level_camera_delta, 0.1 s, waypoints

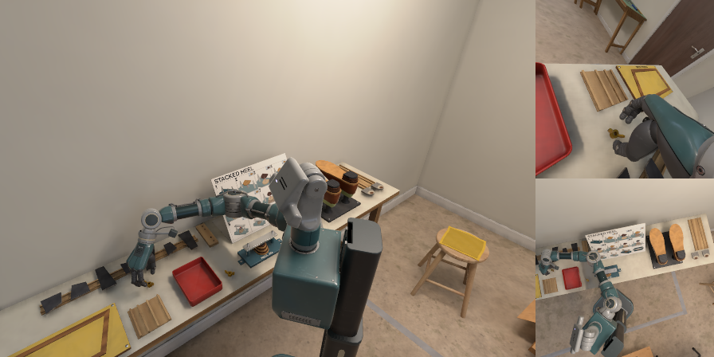R -435 889 719, 1 100 0, -31 1 -95, 39, tips 14 19 124, 23 74 126, 6 74 125, -10 40 66, -22 39 60. Base. Camera 937, 1 53 85, 100 -1 0

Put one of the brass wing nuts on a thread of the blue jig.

R499505500500496500499t501502500i500500500m500499500r500501499l500500500 B500501500
